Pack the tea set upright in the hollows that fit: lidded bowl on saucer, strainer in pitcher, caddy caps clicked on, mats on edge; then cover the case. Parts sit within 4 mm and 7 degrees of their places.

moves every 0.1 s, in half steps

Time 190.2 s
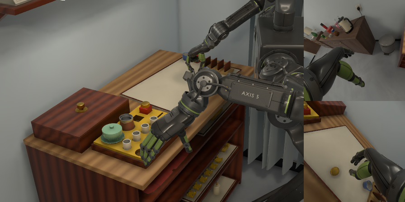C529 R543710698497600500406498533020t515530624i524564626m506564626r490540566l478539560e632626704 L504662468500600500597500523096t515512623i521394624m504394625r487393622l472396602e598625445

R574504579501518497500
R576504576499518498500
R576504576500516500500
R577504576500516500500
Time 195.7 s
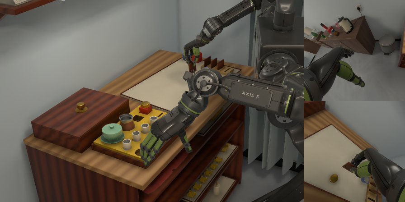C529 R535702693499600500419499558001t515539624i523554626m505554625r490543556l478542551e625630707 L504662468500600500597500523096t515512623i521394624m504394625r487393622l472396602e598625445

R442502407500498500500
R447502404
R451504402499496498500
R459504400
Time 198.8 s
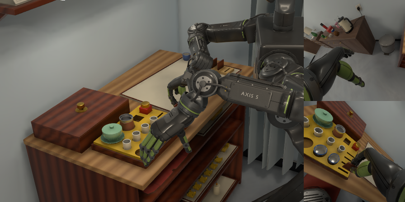C529 R517708612502600502414501551001t515539624i523554626m506554626r490543556l478542551e544660674 L504662468500600500597500523096t515512623i521394624m504394625r487393622l472396602e598625445

R503530495503496495500e487476494
R502526499e492482494
R503520501e494486496
hold
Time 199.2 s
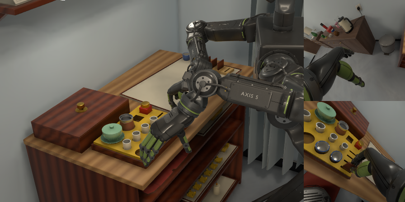C529 R517713611504600503413502550001t515539624i523554626m506554626r490543556l478542551e542657673 L504662468500600500597500523096t515512623i521394624m504394625r487393622l472396602e598625445

R501504502
hold
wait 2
R503508501
R502512499
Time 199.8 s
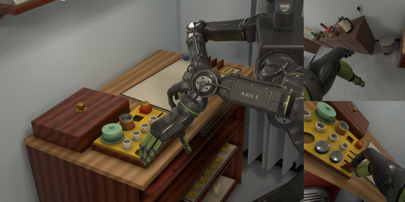C529 R517714611504600503413502550001t515539624i523554626m506554626r490543556l478542551e542658673 L504662468500600500597500523096t515512623i521394624m504394625r487393622l472396602e598625445

R499512496
R497510497498500501500
R499508498496500501500
R503506501497500503500
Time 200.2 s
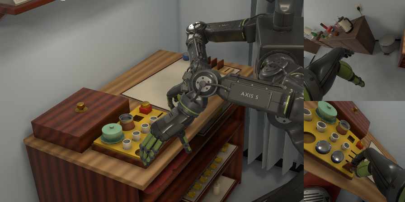C529 R516716610504600502413502550001t515539624i523554626m506554625r490543556l478542551e542659672 L504662468500600500597500523096t515512623i521394624m504394625r487393622l472396602e598625445

R503508503495498504500
R504508505494500502500
R503510503494500502500
R503510501495500504500
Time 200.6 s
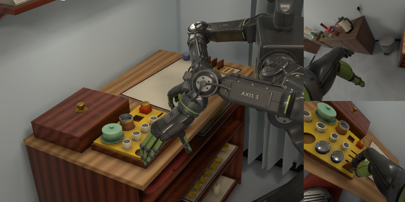C529 R517716611502600499413502550000t514539624i523554625m506554625r490543556l478542551e544659675 L504662468500600500597500523096t515512623i521394624m504394625r487393622l472396602e598625445

R503510503495500504500
R503510503
hold
hold
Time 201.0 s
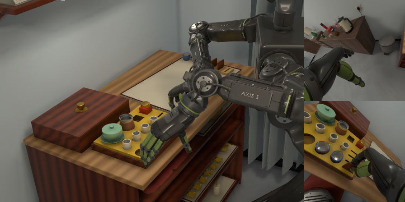C529 R517716611500600497413502550000t514539624i523554625m506554626r490543556l478542551e545660676 L504662468500600500597500523096t515512623i521394624m504394625r487393622l472396602e598625445

R502504499
R501500502500500500500t502514495i499492497m500493497
Rt500505499i500497499m500498499
Rt500499500i500501500m500501500
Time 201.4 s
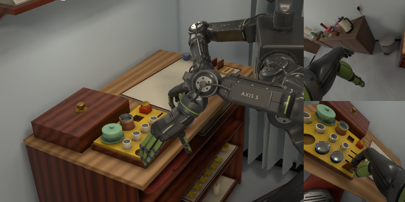C529 R517716611500600497413502550001t515538624i523554626m507554626r490543556l478542551e545660676 L504662468500600500597500523096t515512623i521394624m504394625r487393622l472396602e598625445

Rt500497500i500503500m499503500
Rt500496500i499505500m500505500
Rt500494500i500507500m500507500r500498504l500498504
R503502501t500497500i500504500m500504500l500499503
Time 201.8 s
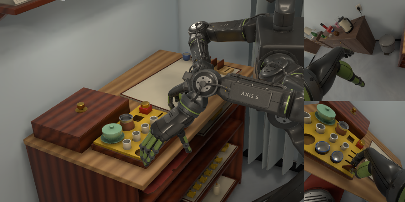C529 R517716611500600497413502550012t514533624i523560626m506560626r490543557l478541552e545660676 L504662468500600500597500523096t515512623i521394624m504394625r487393622l472396602e598625445

Rr500498506l501498506
Rl500499503
Rr500500504l500500503
Rr500500502l500500502
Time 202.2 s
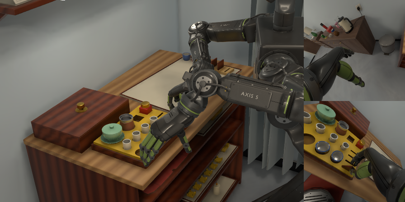C529 R517716611500600497413502550015t515532624i523562626m506562626r490541563l478540557e545660676 L504662468500600500597500523096t515512623i521394624m504394625r487393622l472396602e598625445

Rr500500502
Rr500500502
R503500501503502501500l501500501
R503496501504504501500r500499501
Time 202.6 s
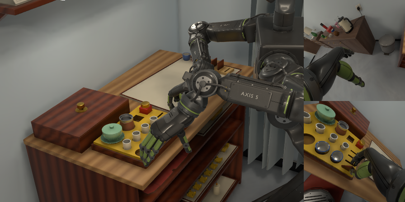C529 R517716611500600497413501550015t515532624i523562626m506562626r490541565l479539559e545660676 L504662468500600500597500523096t515512623i521394624m504394625r487393622l472396602e598625445

R500496500506504500500
R500498500
hold
hold
hold
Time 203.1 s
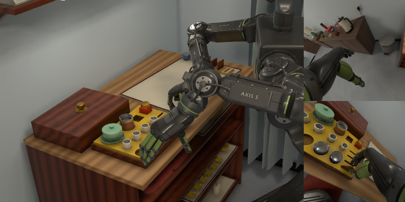C529 R517715611500600500414500552015t515532624i523562626m506562626r490540566l479539559e543660674 L504662468500600500597500523096t515512623i521394624m504394625r487393622l472396602e598625445

hold
hold
R504502505497500503500
R506504506493500504500
R509506508491500505500
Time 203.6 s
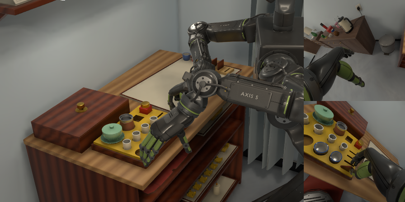C529 R517715612498600499414499552015t515532624i523562626m506562626r490540566l479539559e545660676 L504662468500600500597500523096t515512623i521394624m504394625r487393622l472396602e598625445

R509508508492500507500
R507508508492500507500
R507506508491500505500
R507508508491500505500
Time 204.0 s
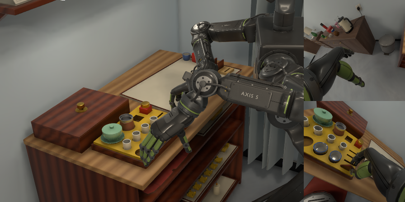C529 R518716613494599491414499552015t515532624i523562626m506562626r490540566l479539559e548661680 L504662468500600500597500523096t515512623i521394624m504394625r487393622l472396602e598625445

R506510506491500505500
R506508506491500505500e513496515
R504508507491500505500e513494515
R504508507492500507500
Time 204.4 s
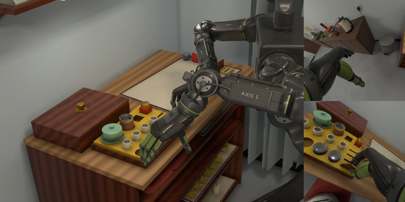C529 R519718614490598485414499552015t515532624i523562626m506562626r490540566l479539559e552662684 L504662468500600500597500523096t515512623i521394624m504394625r487393622l472396602e598625445

R506508504492500507500t500505500i501494500m500494500
R504508505493500504500
R504508505495500504500t500505500i500494500m500494500
R503506503496500501500t500505500i500494500m500494500
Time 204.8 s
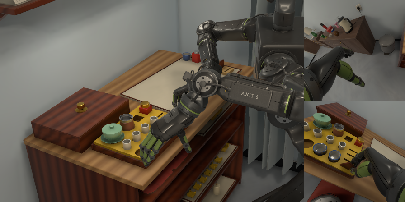C529 R520719614486597480414499552005t515536625i524556626m506556626r490540566l479539559e555663686 L504662468500600500597500523096t515512623i521394624m504394625r487393622l472396602e598625445

Rt500501499i499498499m500498499
Rt501509497i499496498m500496497r500500499
Rt502517494i498494497m500494496r500500497l500500497
R501502502t503520492i498491496m499492495
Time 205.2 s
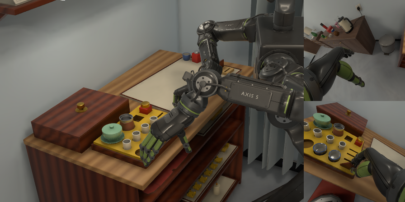C529 R520719614487597479414499552002t515537624i524554625m506554625r490540565l479539559e556663687 L504662468500600500597500523096t515512623i521394624m504394625r487393622l472396602e598625445

Rr500500497
Rt502519492i498490496m499490495r500500497l501501498
Rt502518493r500500497l501501498
Rr500500497l500501498
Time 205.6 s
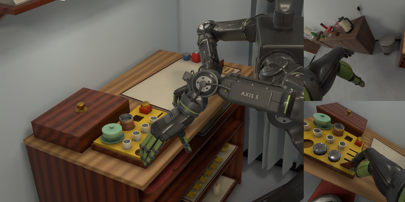C529 R520719614486597479414499552001t515539624i524554625m505554625r490540561l479540555e556663687 L504662468500600500597500523096t515512623i521394624m504394625r487393622l472396602e598625445

hold
Rr500501497l500500498
R501500502502500499500
R500498500506500498500t502519493l500501498
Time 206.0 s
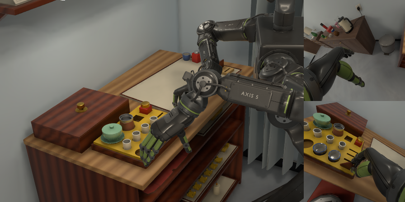C529 R520719614487597480414499552001t515539624i524554625m505554625r491541557l479541552e555663686 L504662468500600500597500523096t515512623i521394624m504394625r487393622l472396602e598625445

R500498500507500496500
R500498500507500496500m500491496r499501499
R500498500507500496500
R501498497507500496500
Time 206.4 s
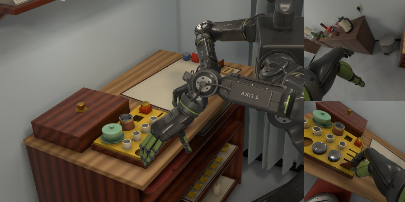C529 R520718614490598486414499552001t515539624i524554625m506555625r490541556l478542551e552662684 L504662468500600500597500523096t515512623i521394624m504394625r487393622l472396602e598625445

R502498499507502496500r500502499
R500498500507500496500
R500498500507500496500
R499498498507500496500
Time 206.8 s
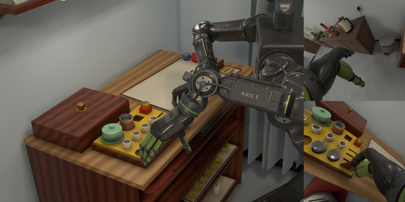C529 R520717614494599491415499552001t515539624i524554625m506555625r490543556l478542551e550662681 L504662468500600500597500523096t515512623i521394624m504394625r487393622l472396602e598625445

R499498498509500495500
R499500498507500496500
R501500497507500496500
R500500500507500496500
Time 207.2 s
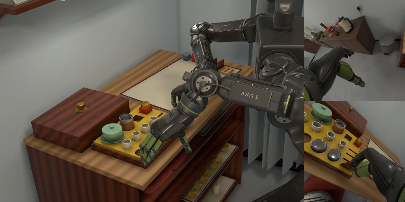C529 R519717613497600497415499552001t515539624i524554625m506555625r490543556l478542551e547661678 L504662468500600500597500523096t515512623i521394624m504394625r487393622l472396602e598625445

R500500500507500496500
R499498498507500496500e484486482
R499500498507500496500e482480483
R499500498507500496500e482478485
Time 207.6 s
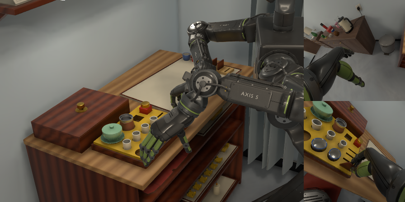C529 R519717613501600503414499552001t515539624i524554625m506555625r490543556l478542551e544659675 L504662468500600500597500523096t515512623i521394624m504394625r487393622l472396602e598625445

R501500497505500496500e485478486
R502500499505500496500e485474486
R500500500505500496500e486478483
R499500498505500496500e487480485
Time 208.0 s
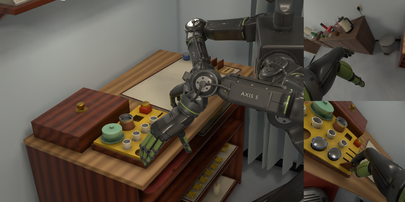C529 R519716613504600507415499552001t515539624i524554625m506555625r490543556l478542551e541655672 L504662468500600500597500523096t515512623i521394624m504394625r487393622l472396602e598625445

R499502498505500496500e487478485
R500502500506500498500e487474485
R500502500506500498500e489480485
R501502497503500497500e489478487
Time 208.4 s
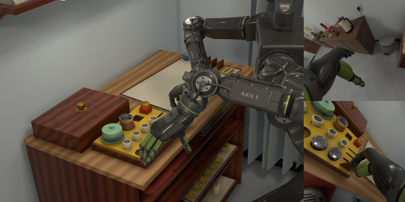C529 R519716612505599511414499552001t515539624i524554625m506555625r490543556l478542551e538651668 L504662468500600500597500523096t515512623i521394624m504394625r487393622l472396602e598625445

R501504497503500497500e489476485
R499504498503500497500e491480484
R500504500503500497500e492484484
R500506500506500498500e491482484
